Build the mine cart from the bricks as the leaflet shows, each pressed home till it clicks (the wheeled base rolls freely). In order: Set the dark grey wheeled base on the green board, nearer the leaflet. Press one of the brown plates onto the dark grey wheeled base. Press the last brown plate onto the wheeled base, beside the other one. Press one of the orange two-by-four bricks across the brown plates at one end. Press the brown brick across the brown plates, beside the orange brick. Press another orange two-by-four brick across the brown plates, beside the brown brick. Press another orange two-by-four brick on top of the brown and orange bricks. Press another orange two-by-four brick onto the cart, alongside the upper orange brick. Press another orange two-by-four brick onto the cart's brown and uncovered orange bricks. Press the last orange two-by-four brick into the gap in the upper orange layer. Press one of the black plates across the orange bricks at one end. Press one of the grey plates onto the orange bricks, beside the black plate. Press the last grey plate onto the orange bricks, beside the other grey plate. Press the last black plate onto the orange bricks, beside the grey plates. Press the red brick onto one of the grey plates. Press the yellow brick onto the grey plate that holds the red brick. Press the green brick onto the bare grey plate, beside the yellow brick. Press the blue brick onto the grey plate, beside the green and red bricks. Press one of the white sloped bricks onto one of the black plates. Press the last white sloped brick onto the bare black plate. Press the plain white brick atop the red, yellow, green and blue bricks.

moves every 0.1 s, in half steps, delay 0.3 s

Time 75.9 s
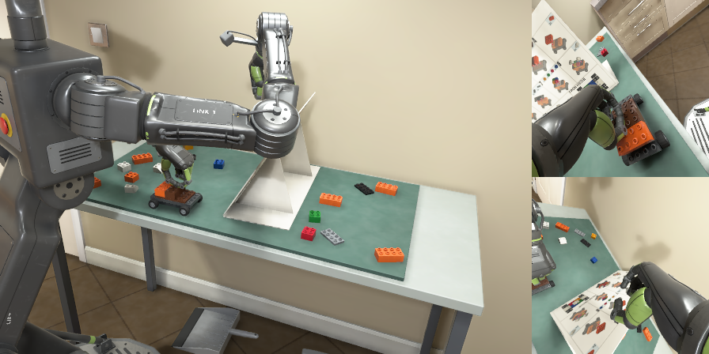C527 R495593537500600500484500599011t517528606i518565607m507543574r490540566l479539560e504580447 L441659532500600499407500536000t518461605i520450606m507456564r490458557l478459552e355625580

R592520468500530497500e499496466 L518480574500466500500t500503500i499497500m500499503r500500502
R596520467501532499500 L521482580500464500500t500501499m500499502l500500501
R596522464500532500500 L518482580500464500500
R596522464499532499500 L518482580503464500500
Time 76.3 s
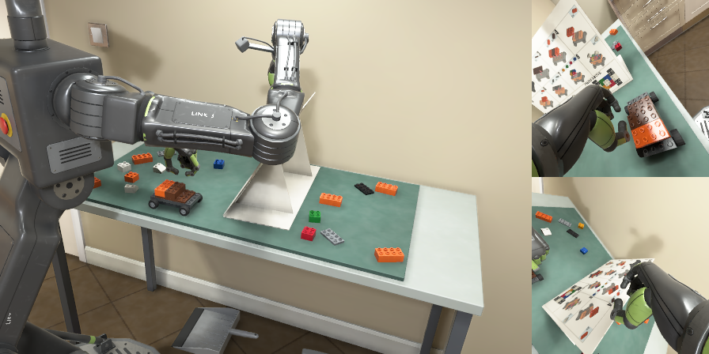C527 R509596532500600500499500600011t517528606i518565607m507543574r490540566l479539560e504581441 L444653541500600500402500522009t518471607i518435608m506458572r490459565l479461559e354622582

R594528467500534497500 L518484580503464500500
R584544472501534499500 L518482580500464500500
R573562475501534499500 L518482580500464500500
R555582483499532499500 L518484580501464499500
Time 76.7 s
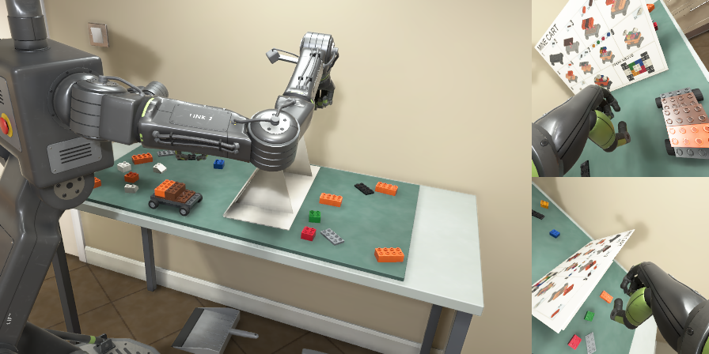C527 R534602524500600500526500596011t517528606i518565607m507543574r490540566l479539560e503582435 L449649561500600500400500491011t518472606i517434608m506457574r490459566l479461560e355619584

R538596489499528499500 L520484579501464499500
R527602492500526497500e493530493 L517484573501466501500
R524602492501526499500 L515486566503470500500
R525600491501528499500 L510490553501476499500
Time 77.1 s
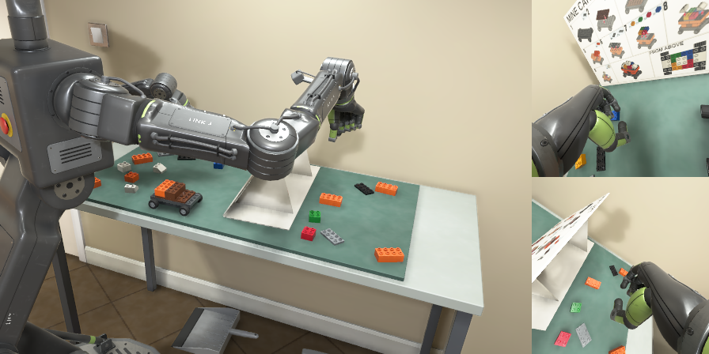C527 R549616520499600500547500588011t517528606i518565607m507543574r490540566l479539560e503585433 L454646577500600500406500467011t518472606i517434608m506457574r490459566l479461560e357618585

R524600492499526499500 L507496542500482500500
R521594495499524499500 L505500527500488500500
R521584495501522499500 L500504514501494499500
R515570495501518499500 L497504506
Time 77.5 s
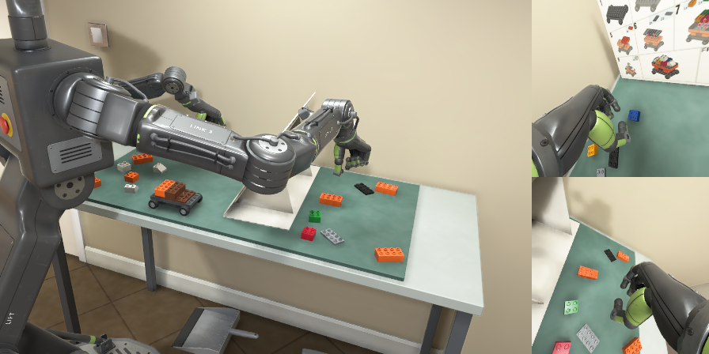C527 R556642518500600500567500575011t517528606i518565607m507543574r490540566l479539560e501595434 L458644593500600500417500445011t518472606i517434608m506457574r490459566l479461560e363615585

R510554495500514497500
R506536497499508499500 L497498500500500500500
R501520499500504500500
R499508499 L499498499
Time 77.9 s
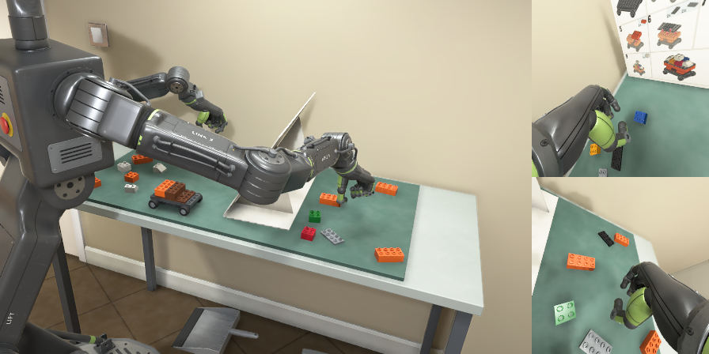C527 R561658517499600500576500565011t517528606i518565607m507543574r490540566l479539560e499600437 L459645596500600500419500441011t518472606i517434608m506457574r490459566l479461560e363615585

R497500500
hold
hold
hold
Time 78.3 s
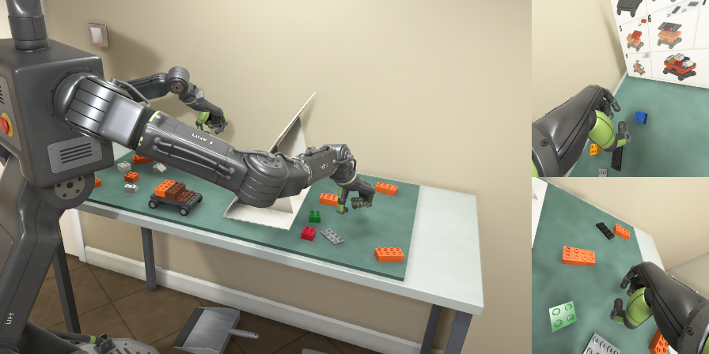C527 R562665516500600500579500561011t517528606i518565607m507543574r490540566l479539560e498603439 L459645596500600500419500441011t518472606i517434608m506457574r490459566l479461560e364615585

hold
R497496503
hold
R497496500
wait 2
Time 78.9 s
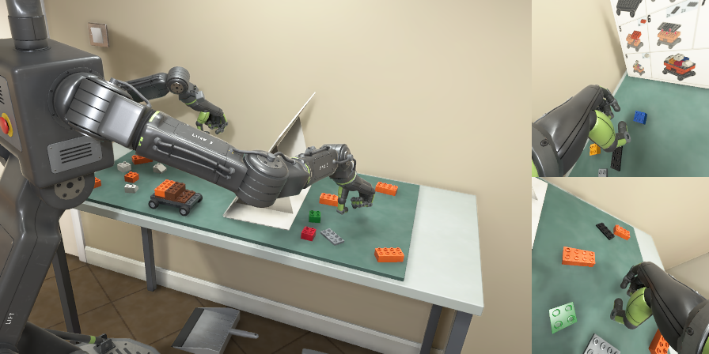C527 R562665517500600500579500561011t517528606i518565607m507543574r490540566l479539560e498603440 L459645595500600500419500441011t518472606i517434608m506457574r490459566l479461560e364615585

B500498502
B502491507
B504481515
B506471523
L506498494 B508463530
B511455535
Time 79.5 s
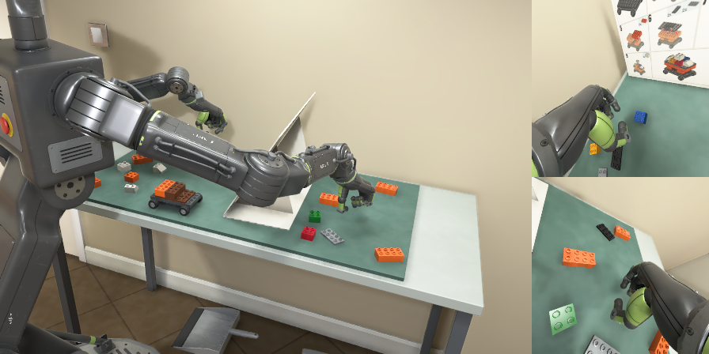C527 R562664518500600500579500562011t517528606i518565607m507543574r490540566l479539560e500603440 L458645596500600500420500440011t518472606i517434608m506457574r490459566l479461560e364615584

B512450540
B513446544
B514445545
B514444546
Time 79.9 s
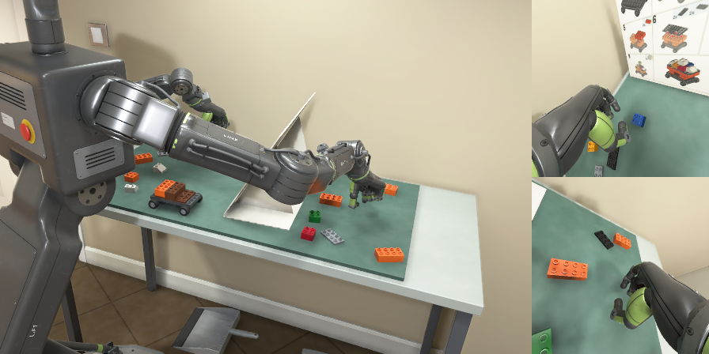C527 R572664526500600500573500568011t517528606i518565607m507543574r490540566l479539560e516603443 L462645594500600500425500434011t518472606i517434608m506457574r490459566l479461560e369615574

B513445545
B512448542
B511452538
B510458534
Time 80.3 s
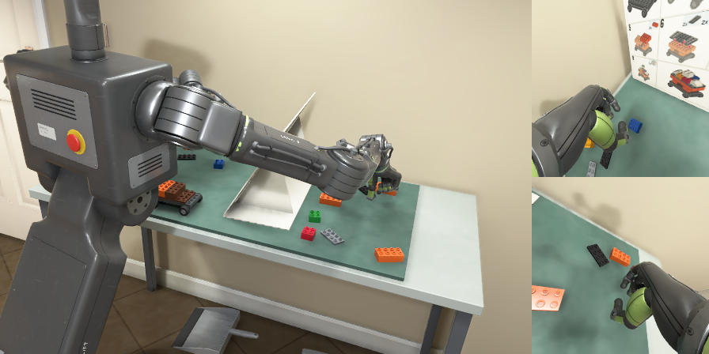C527 R587665542500600500561500579011t517528606i518565607m507543574r490540566l479539560e548603453 L468645592500600500436500423011t518472606i517434608m506457574r490459566l479461560e379615557

B508467528
B506475520
B503484513
hold
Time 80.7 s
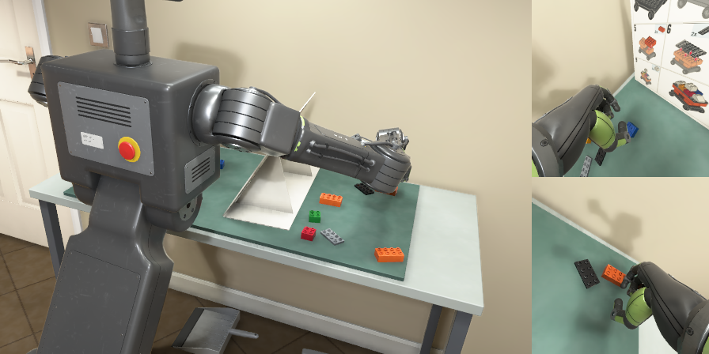C527 R597665555500600500552500586011t517528606i518565607m507543574r490540566l479539560e566603461 L472645591500600500446500416011t518472606i517434608m506457574r490459566l479461560e387615547

hold
hold
hold
hold
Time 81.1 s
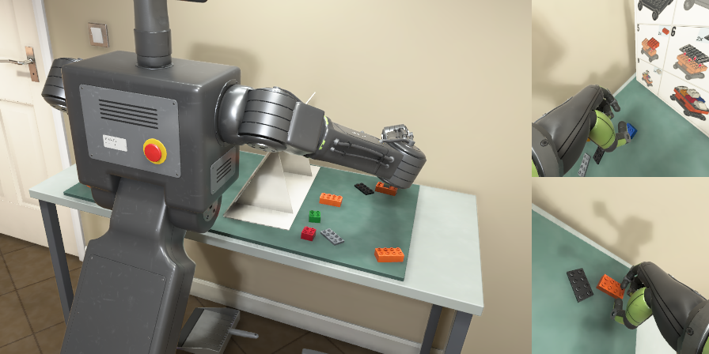C527 R599665559500600500549500587011t517528606i518565607m507543574r490540566l479539560e570603463 L473645591500600500448500414011t518472606i517434608m506457574r490459566l479461560e388615545

hold
hold
hold
hold
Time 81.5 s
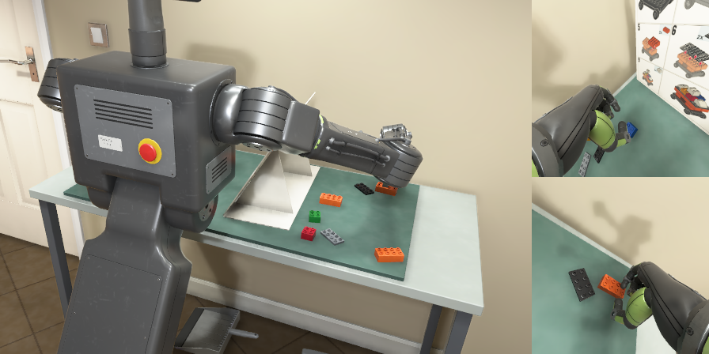C527 R598664559500600500549500587011t517528606i518565607m507543574r490540566l479539560e570603463 L472645591500600500448500414011t518472606i517434608m506457574r490459566l479461560e389615545

hold
hold
hold
hold
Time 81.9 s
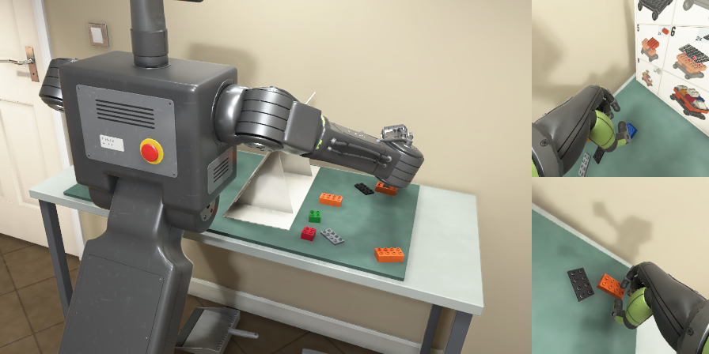C527 R598664559500600500549500587011t517528606i518565607m507543574r490540566l479539560e570603463 L473645591500600500448500414011t518472606i517434608m506457574r490459566l479461560e389615545

hold
R499500507500498500500
R498504516500496500500
R501508522502496499500
R502512523502496499500
R500514515499496498500
